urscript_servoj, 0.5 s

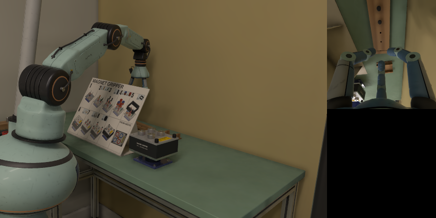R joints -44 53 44 -6 77 63, 475 467 183, 1 0 -100, 95 -31 0, 29, tips 0 -23 146, 20 11 146, -19 11 146. Torso joints 268. Base. Camera -120 -1060 472, 42 88 -22, 90 -43 5
servoj([-0.7725, 0.9209, 0.7697, -0.1055, 1.3430, 1.1013])
rq_move(203)
set_thumb([0.000, -0.023, 0.146])
set_index([0.020, 0.011, 0.146])
set_middle([-0.019, 0.011, 0.146])
set_torso([0.268])
set_base([0.000, 0.000, 0.0000])

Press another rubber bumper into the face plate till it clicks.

servoj([-0.8269, 1.1226, 0.6239, -0.1064, 1.2871, 1.1612])
set_index([0.019, 0.011, 0.146])
set_middle([-0.020, 0.011, 0.146])
set_base([0.000, 0.000, 0.0001])
